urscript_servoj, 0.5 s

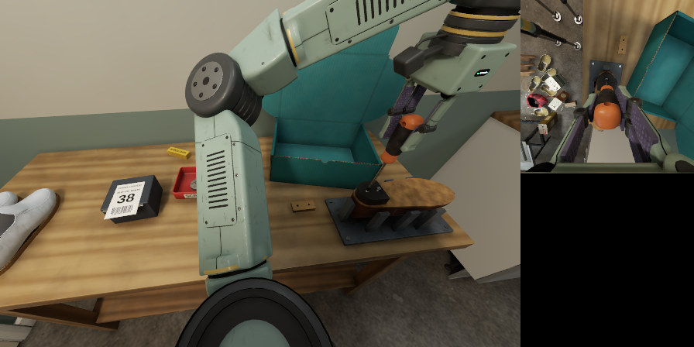R joints -11 117 56 96 57 116 160, 507 -285 301, 2 -1 -100, 99 15 2, 31. Torso joints 618. Base. Head -4 46. Camera 236 -5 499, 69 -5 -72, -7 -100 0
servoj([-0.1890, 2.0369, 0.9746, 1.6786, 1.0011, 2.0286, 2.7908])
rq_move(189)
set_torso([0.618])
set_base([0.000, 0.000, 0.0000])
set_head([-0.0677, 0.8040])

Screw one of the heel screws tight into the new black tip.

servoj([-0.2507, 2.1207, 1.0141, 1.6707, 0.9382, 1.9626, 2.4875])
rq_move(209)
set_base([0.000, 0.000, 0.0001])
set_head([-0.0705, 0.8022])
